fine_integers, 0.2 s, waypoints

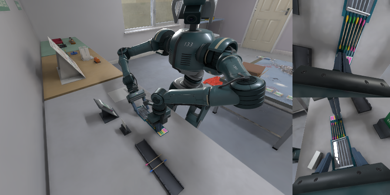R 408 13 23, -1 70 -71, 100 1 -1, 64. L 419 187 20, 0 0 -100, -100 0 0, 2. Base. Camera 718 544 558, -44 -68 -58, -83 56 -4
40779,1340,2259,-17587,-17647,-7160,6358,41897,18714,1969,-22222,22195,14,194,0,0,0

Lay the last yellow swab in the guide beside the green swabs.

40768,1353,2159,-17655,-17764,-7120,6308,41913,18684,1836,-22382,22098,-33,597,-57,-18,-3
